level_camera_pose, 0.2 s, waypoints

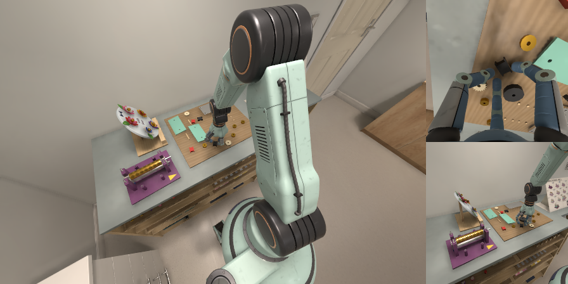R 28 649 454, 0 100 0, -38 -1 93, 27, tips 0 -13 147, 33 19 147, -12 7 147. Base. Camera 691, 0 82 57, 100 0 0
R507662364500600500462499593027t500500500i500500500m500500500 B500500500

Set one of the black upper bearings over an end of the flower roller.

R507666364501600501460500592027m499501500
